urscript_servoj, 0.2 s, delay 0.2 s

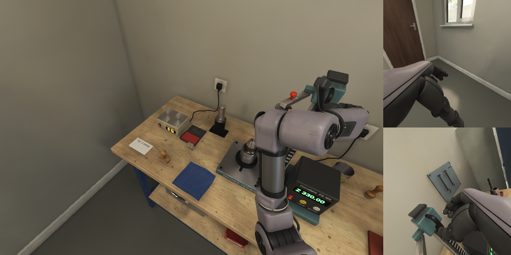R joints 43 7 114 -60 -102 99, 492 -468 1429, 77 -50 -38, -54 -84 1, 32, tips 15 23 124, 22 70 125, 5 69 125, -11 40 66, -27 38 59. L joints -40 -3 121 124 70 -48, 217 321 865, 52 24 -82, 32 -95 -7, 96, tips 15 12 123, 26 -105 124, 5 -106 125, -16 -106 122, -40 -102 103. Torso joints 598. Base. Head -16 45. Camera 239 -22 1714, 69 -19 -70, -27 -96 0
servoj([0.7585, 0.1270, 1.9841, -1.0486, -1.7812, 1.7239]) # right
rq_move(171) # right
set_thumb([0.015, 0.023, 0.124]) # right
set_index([0.022, 0.070, 0.125]) # right
set_middle([0.005, 0.069, 0.125]) # right
set_ring([-0.011, 0.040, 0.066]) # right
set_little([-0.027, 0.038, 0.059]) # right
servoj([-0.6953, -0.0586, 2.1068, 2.1662, 1.2192, -0.8376]) # left
rq_move(0) # left
set_thumb([0.015, 0.012, 0.123]) # left
set_index([0.026, -0.105, 0.124]) # left
set_middle([0.005, -0.106, 0.125]) # left
set_ring([-0.016, -0.106, 0.122]) # left
set_little([-0.040, -0.102, 0.103]) # left
set_torso([0.598])
set_base([0.000, 0.000, 0.0000])
set_head([-0.2712, 0.7796])

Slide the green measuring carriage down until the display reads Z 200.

servoj([0.7524, 0.1690, 1.8922, -0.9939, -1.7429, 1.8287]) # right
rq_move(206) # right
set_thumb([0.015, 0.033, 0.122]) # right
set_index([0.022, 0.063, 0.124]) # right
set_middle([0.005, 0.062, 0.124]) # right
servoj([-0.6948, -0.0584, 2.1068, 2.1659, 1.2205, -0.8378]) # left
